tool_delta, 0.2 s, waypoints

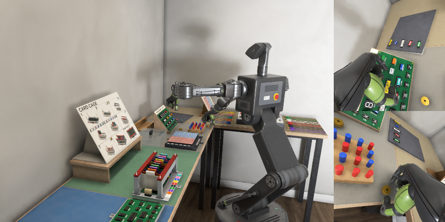R 331 685 2146, 0 100 -2, -73 1 69, 23, tips 16 21 106, 17 73 108, 6 44 75, -10 41 66, -21 39 60. L 62 562 2109, 1 100 -3, 40 -3 -92, 26, tips 16 -19 107, 16 -75 107, 6 -43 74, -10 -40 66, -21 -39 60. Base. Camera 702, 0 26 97, 100 -2 0

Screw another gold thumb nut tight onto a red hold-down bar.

R502500510500500500496t501503500i500495500m500500500r500500500l500500501 L500500500500500500499t500500500i500500500m500500500r500500500l500500500 B500500500
